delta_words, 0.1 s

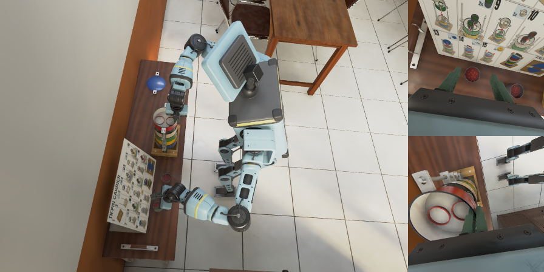R -20 1324 801, 0 100 0, 100 0 -5, 4. L -97 1461 385, -46 89 2, 4 0 100, 67. Base. Camera 1586, 9 88 47, 100 -10 0

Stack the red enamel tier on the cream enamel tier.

R down 9 tipaway 0 close 4 L right 0 B500500500
